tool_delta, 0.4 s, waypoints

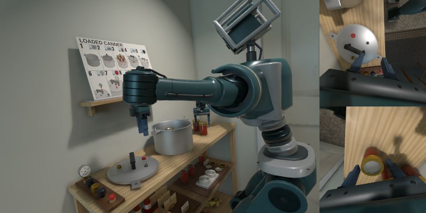R 277 312 1162, 4 99 13, -98 2 21, 76. L -97 194 707, 1 100 -1, 46 -2 -89, 50. Base. Camera 397, -2 13 99, 99 12 0

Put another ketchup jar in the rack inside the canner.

R501500509500500500500 L500500500500500500500 B500500500
